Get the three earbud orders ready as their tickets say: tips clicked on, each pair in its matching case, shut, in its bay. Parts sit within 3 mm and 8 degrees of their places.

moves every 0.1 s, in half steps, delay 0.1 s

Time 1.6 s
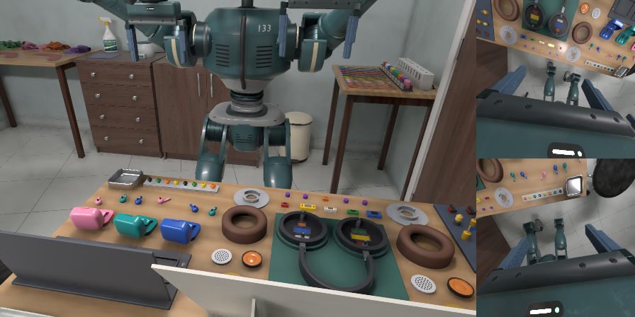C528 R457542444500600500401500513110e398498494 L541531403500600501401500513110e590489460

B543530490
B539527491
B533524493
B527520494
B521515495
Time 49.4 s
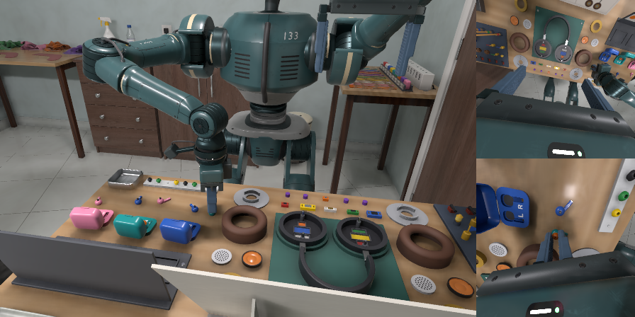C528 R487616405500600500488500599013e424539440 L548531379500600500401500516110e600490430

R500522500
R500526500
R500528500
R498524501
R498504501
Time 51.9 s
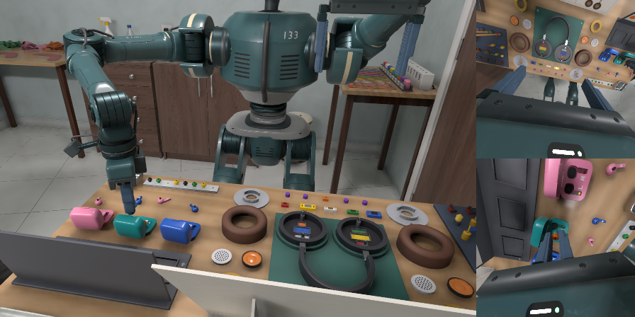C528 R445606391500600500470500595014e408535455 L548531379500600500401500516110e601490430

hold
R501528497500492500500
R499552496500484500500
R499548496
R499528498
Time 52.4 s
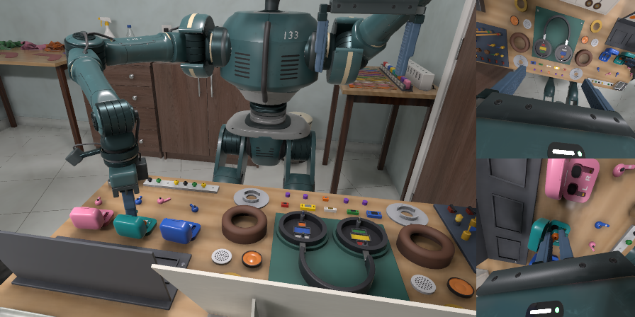C528 R445613391500600500463500593014e409539454 L548531379500600501401500516110e600490430

R500512500498500501500
R500504500
hold
R500500500
hold
R500502500
R500504500
R500504500
hold
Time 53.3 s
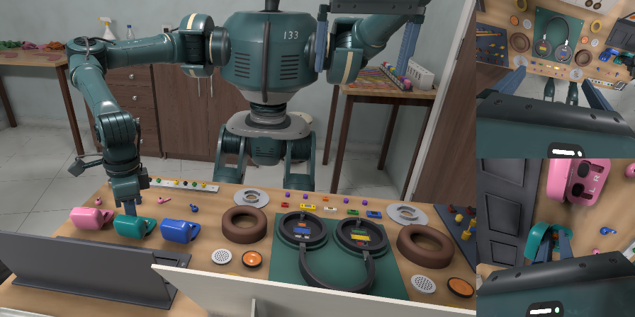C528 R445616391500600499463500593014e409540454 L548531379500600500401500516110e600490430

hold
R500504500500500500510
R500504500500500500504
R500502500
hold
hold
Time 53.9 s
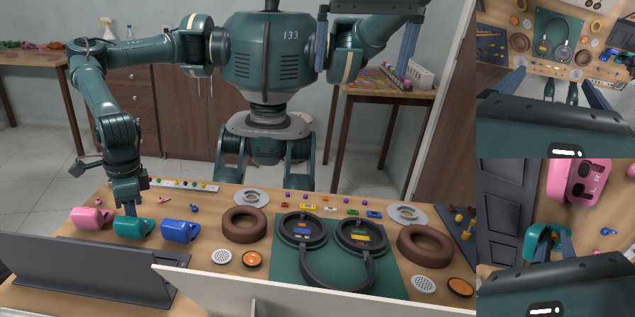C528 R445616391500600500463500593018e409540453 L548531379500600501401500516110e600490430

hold
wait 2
R500486500
R500468500
R500438500
R500412500e497454507
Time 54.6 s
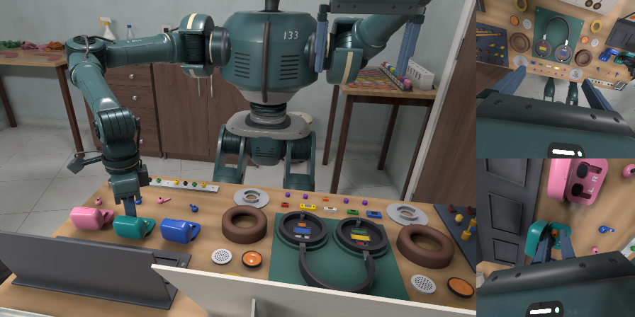C528 R445609390500600499463500593018e409537454 L548531379500600501401500516110e600490430

R501400502502498499500e497454509
R500404500502494499512e500460507
R499424491500480500500
R501446480500462500500
R502470472500442500500
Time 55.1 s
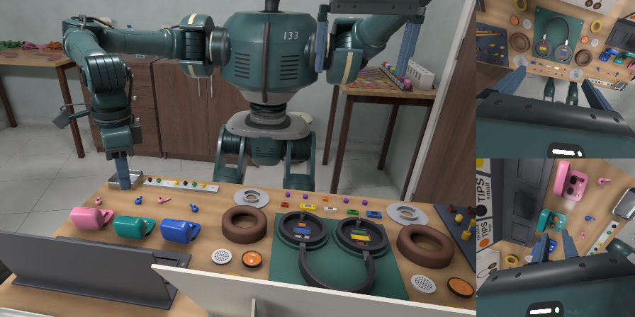C528 R445586388500600499449501586030e409527455 L548531379500600501401500516110e600490430

R500490464501426502500
R500500461501420502500
R500506461500420500500
R499524467500434500500
R500548476500454500500
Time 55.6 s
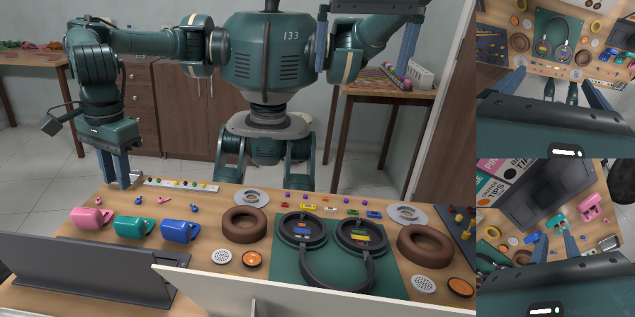C528 R445586379500600500408500539030e416530448 L548531379500600500401500516110e600490430

R501574487500474500500
R499584496
R499556498
R500518500
hold
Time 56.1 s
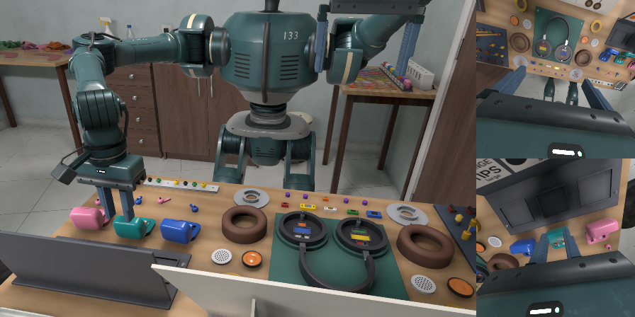C528 R445602377500600500403500523030e417537446 L548531379500600501401500516110e600490430

hold
hold
hold
R499518496500494500500
R499534491499488498500
R502530499500490500500
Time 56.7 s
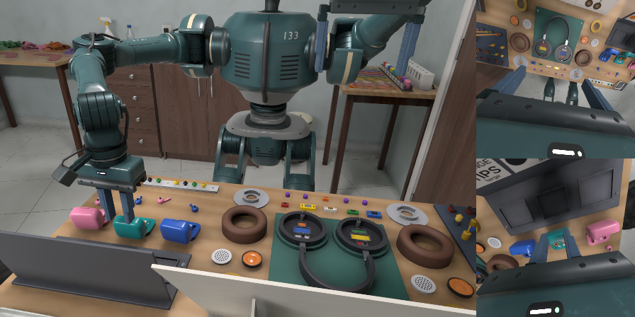C528 R445606376500600500402500519030e418539445 L548531379500600501401500516110e600490430

R504512509e496494505
R504498519e488486511
R504492524e483494514
R505492528e479496519
R505496533e477494523
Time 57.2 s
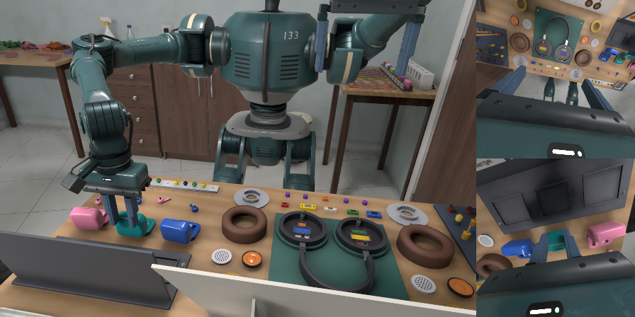C528 R446606381500600500401500517030e415537448 L548531379500600500401500516110e600490430

R505502535
R506510537
R506516534
R505520528
R503526522
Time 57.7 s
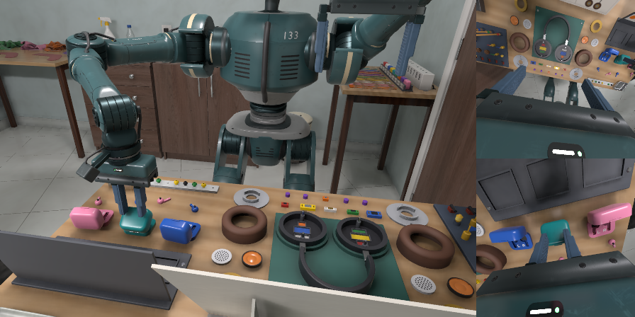C528 R447609390500600500401500517030e409538453 L548531379500600501401500516110e600490430

R502522513500500500520
R499498503
R501472497500500500540
R501460497500500500535
R500460500
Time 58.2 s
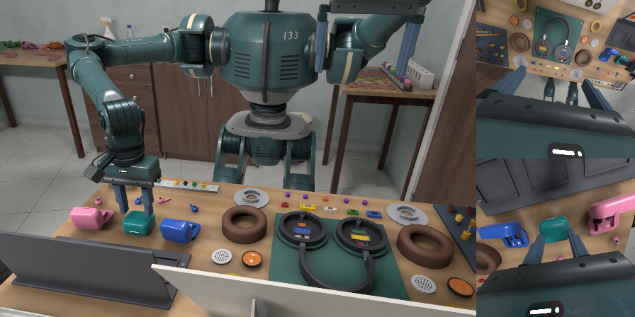C528 R448607392500600500401500517055e409537454 L548531379500600501401500516110e600490430

R500476500
R500492500
hold
hold
R500524500
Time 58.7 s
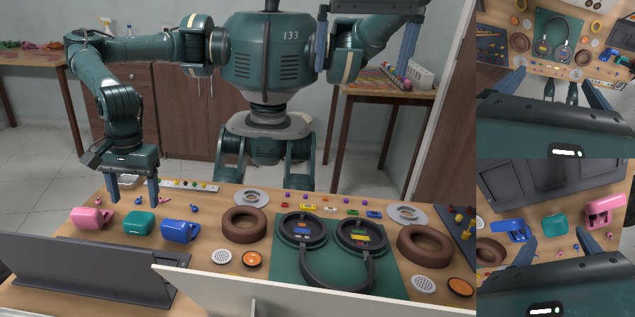C528 R448604392500600500401500517076e408536455 L548531379500600500401500516110e600490430

R502546499500502500500
R502554499
R500550500
R501544502
R500534500
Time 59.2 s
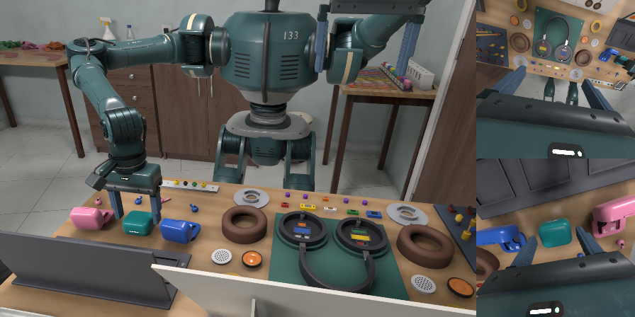C528 R448617392500600500402500518076e409541453 L548531379500600500401500516110e600490430

R500518500
hold
hold
R500500500500500500495
hold
R500500500500500500495
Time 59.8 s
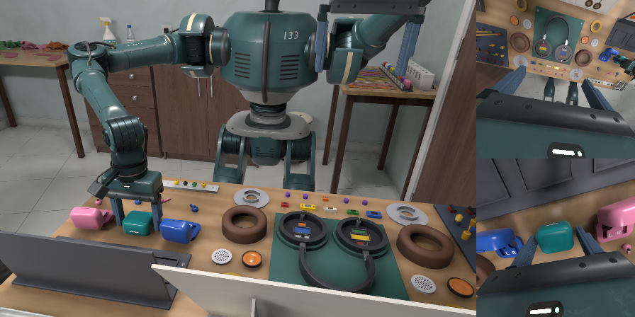C528 R448618392500600500402500518071e410542453 L548531379500600501401500516110e600490430

hold
R500500500500500500495
hold
R500500500500500500495
hold
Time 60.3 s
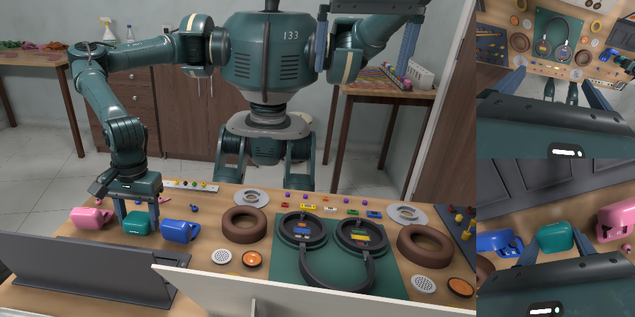C528 R448618392500600500402500518062e410542453 L548531379500600501401500516110e600490430

hold
hold
R500488500500500500495
R502472496
R513444477e513470487 Le501500502
R524424457
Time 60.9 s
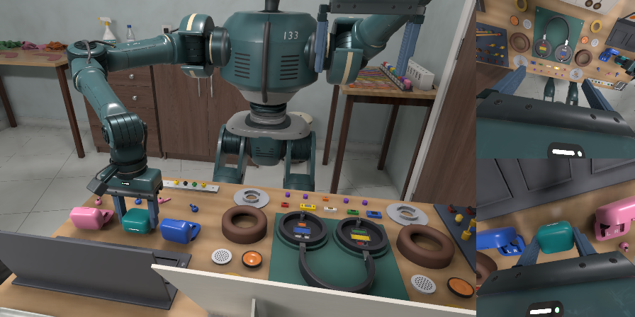C528 R449612390500600500402500518061e411539452 L548531379500600500401500516110e600490430

R531426443
R537444434
R543474425500498500500
R545502416
R545532416
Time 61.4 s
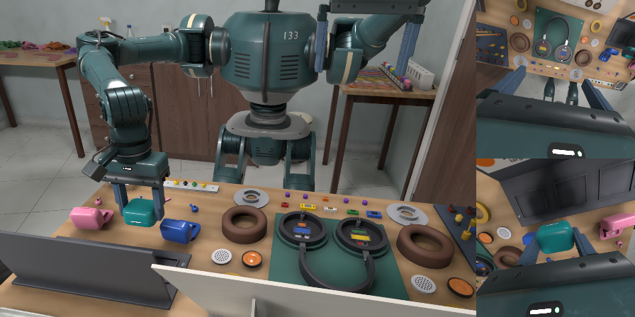C528 R458600373500600500401500517061e428536438 L548531379500600500401500516110e600490430

R540548427499498498500
R523534455
R506512484
R499502498
hold
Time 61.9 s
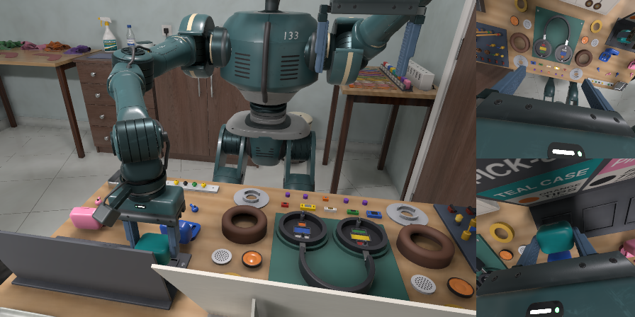C528 R465607360501600500401501516061e443542432 L548531379500600500401500516110e600490430

hold
hold
R495528503
R493554507500502500500
R495552503
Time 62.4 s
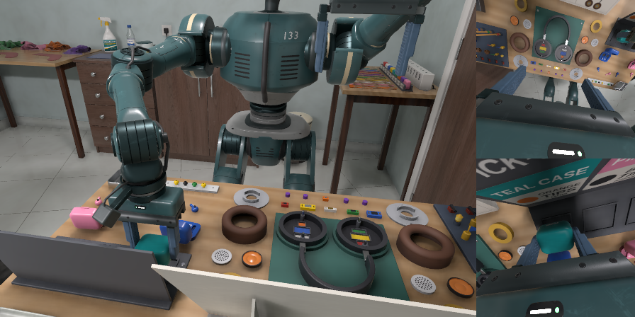C528 R464613361501600500401501517061e442545432 L548531379500600501401500516110e600490430

R498532501
R501514502
R500504500
hold
R500504500500500500500
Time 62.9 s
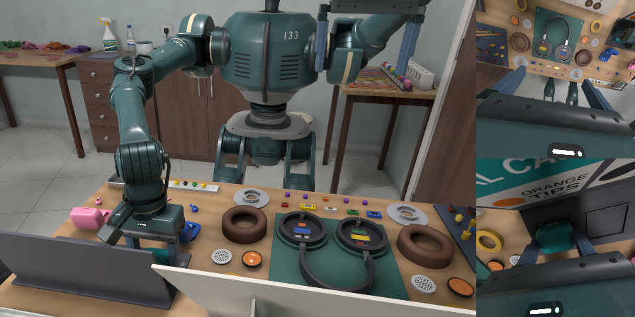C528 R464617361500600500401500517061e443547432 L548531379500600500401500516110e600490430

hold
hold
R500504500500500500510
R500504500500500500509
hold
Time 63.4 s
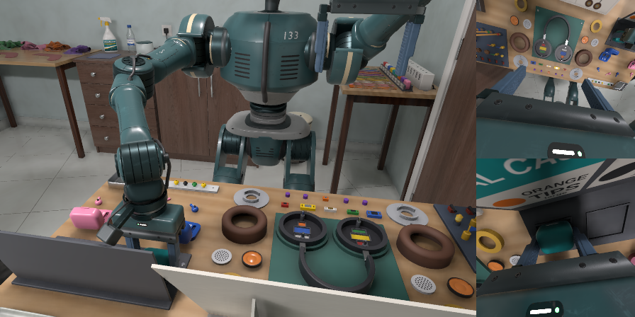C528 R464617361500600500401500517068e443547432 L548531379500600500401500516110e600490430

R500500500
hold
hold
R500470500
R499442506500502500495
R489432534500512500500
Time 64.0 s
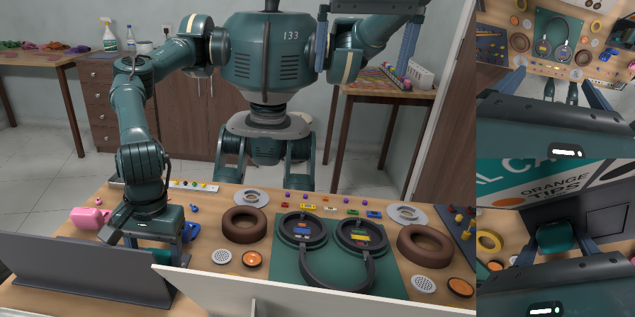C528 R464611362500600499402500518066e441544432 L548531379500600501401500516110e600490430

R480438567500526500495
R472454587500534500500
R472474597502538499495e410466559
R472490604502540499500
R471498607502542499495
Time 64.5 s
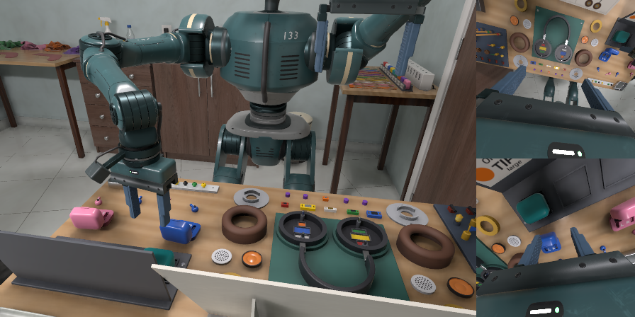C528 R457601385500600499412501547056e416534447 L548531379500600501401500516110e600490430

R468502609503544501500
R468502609503544501495
R470502608500542500500
R470502608500542500495
R468508606503542501500
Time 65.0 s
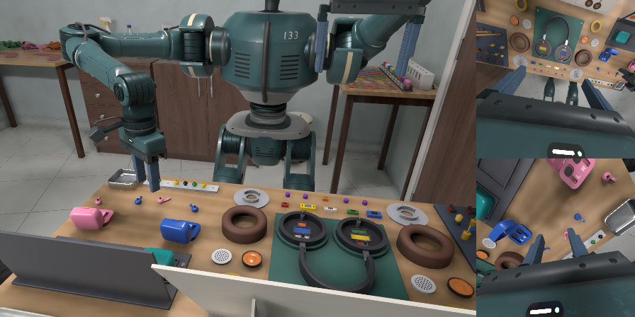C528 R450601411500600499434501575042e399533469 L548531379500600501401500516110e600490430

R469518604503542501495
R472536597502538499500
R475550587500534500495
R485536556501522502500
R496514519502508499495
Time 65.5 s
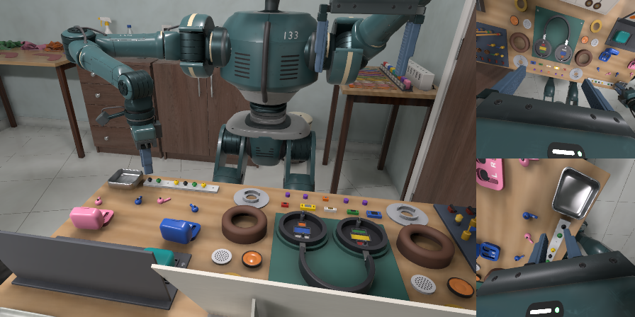C528 R443609437500600499464500593031e391539490 L548531379500600501401500516110e600490430

R501502502502500499500
R500500500500500500495
Re501492494
hold
hold
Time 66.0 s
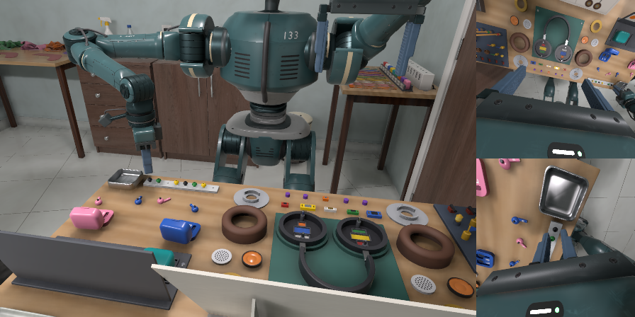C528 R442609438500600499465501594021e391538490 L548531379500600500401500516110e600490430

R501526497
R502548496501498502500
R502542499
R499522498500500500500
R500508500
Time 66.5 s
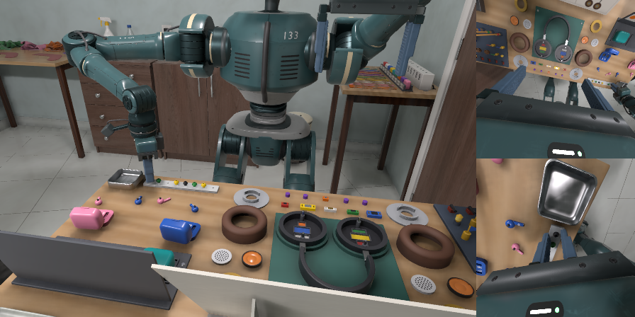C528 R443617438500600500465500594021e391540488 L548531379500600501401500516110e600490430

hold
hold
hold
R500500500503500501500
R500500500506500501500
hold
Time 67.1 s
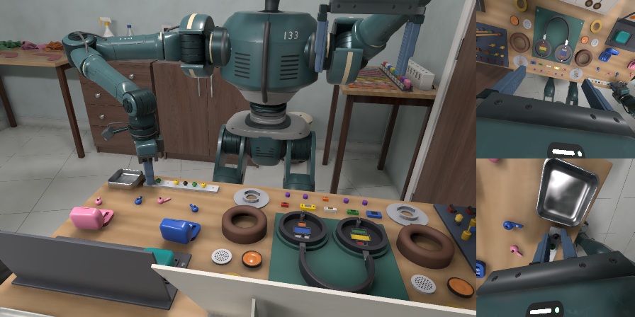C528 R443617438499600502465498594021e392540486 L548531379500600500401500516110e600490430

hold
hold
R498500501
R499500503
R499500503
hold
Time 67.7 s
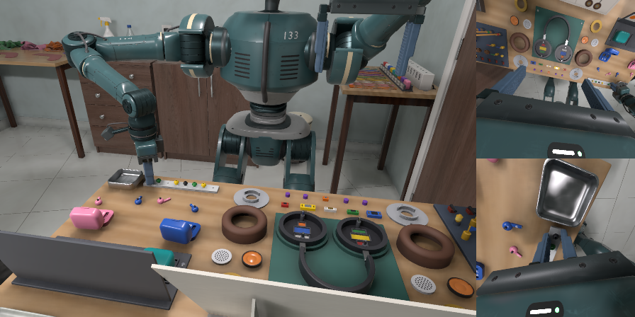C528 R443617438499600503465497594021e392540487 L548531379500600501401500516110e600490430

hold
hold
R500500500497500499500
R501500497494500499500
hold
R500500500
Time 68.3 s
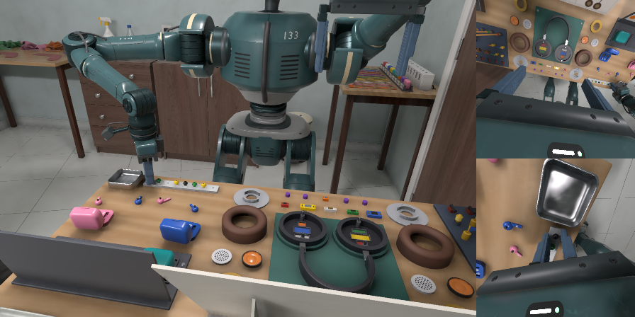C528 R443617438500600500465500594021e391541488 L548531379500600501401500516110e600490430

hold
hold
hold
R500500500500500500489
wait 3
R500496500500500500490
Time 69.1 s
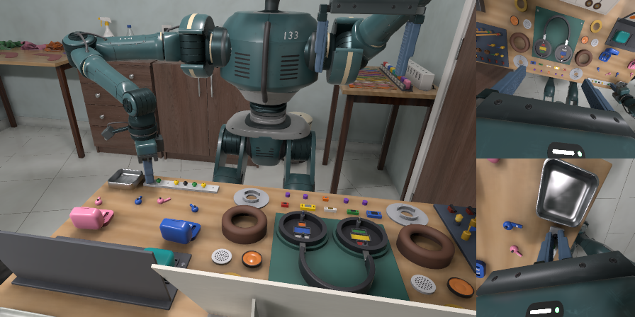C528 R443617438500600500465500594010e391541488 L548531379500600500401500516110e600490430

R500478500
R500462500
R500468500
R500484500
hold
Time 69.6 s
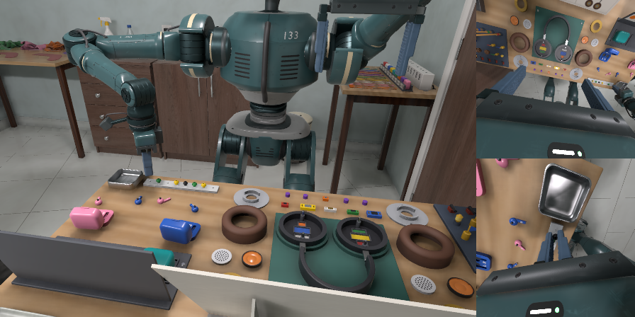C528 R443611438500600500465500594010e391539489 L548531379500600500401500516110e600490430

hold
hold
R467494469500472500500e499490503
R432488440500442500500e500486500
R422486428502432499500
R423488429500432500500
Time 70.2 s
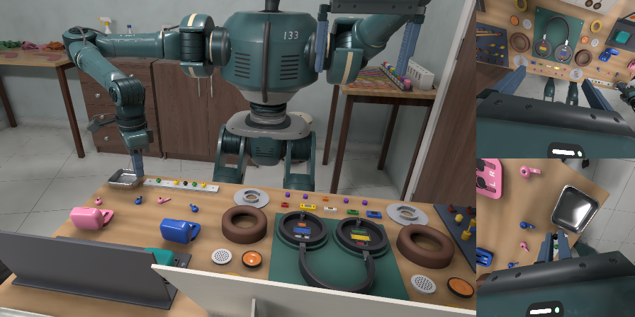C528 R433609429500600500441500580010e391537488 L548531379500600500401500516110e600490430

R423488429500432500500
R428490433500436500500
R455494458498458501500
hold
R498500501
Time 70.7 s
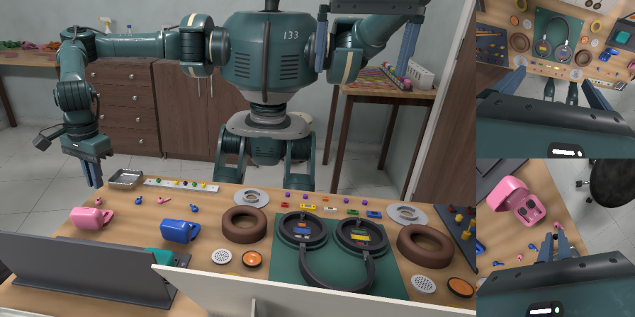C528 R417607414500600500409500542010e392537484 L548531379500600500401500516110e600490430

hold
hold
R500500500
R500516500
R500542500502502499500
R500550500502504499500
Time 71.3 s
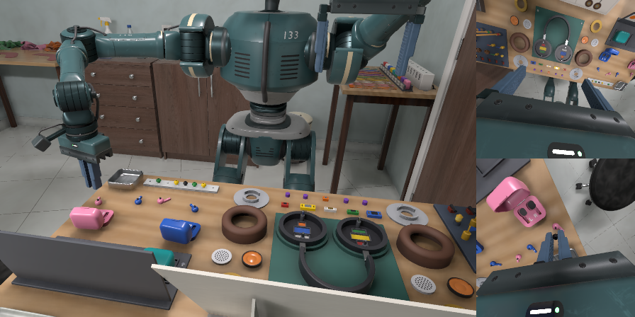C528 R417610414500600500409500542010e393538483 L548531379500600500401500516110e600490430

R500534500
R502516499
R500506500
hold
hold
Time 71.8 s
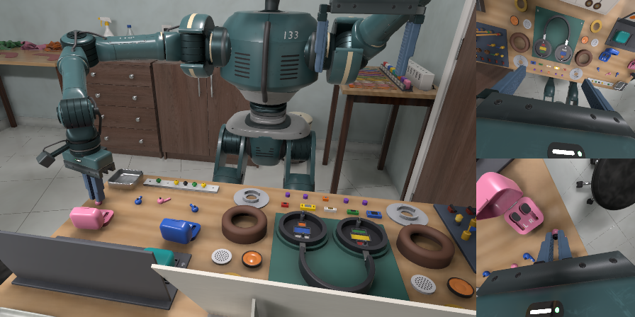C528 R417616414500600500410500543010e393539482 L548531379500600501401500516110e600490430

hold
hold
R500508500
R500514500
R500518500
R500524500
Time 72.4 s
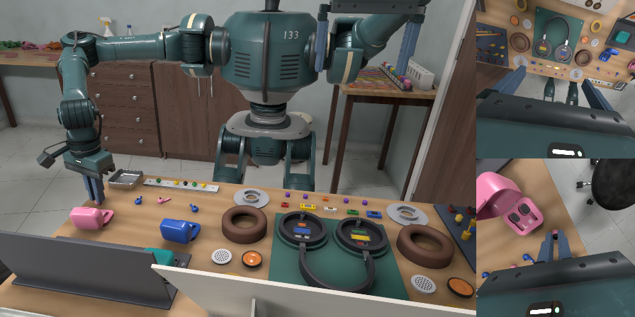C528 R417617414500600500410500543010e393540482 L548531379500600500401500516110e600490430

R500526500
R500522500
R498504501e500494500 Le498500501
R498480501e499484506
R501450502
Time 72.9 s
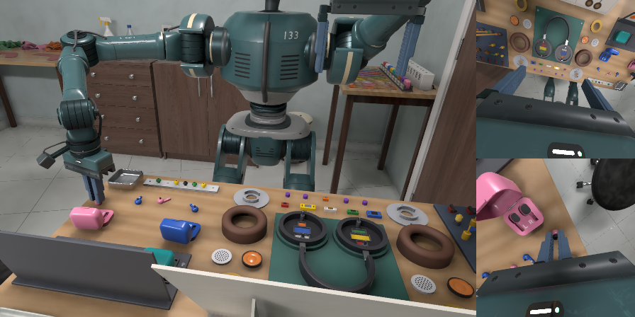C528 R416614414500600500410500543010e393538482 L548531379500600501401500516110e600490431

R501434502
R501458502
R500488500
hold
hold
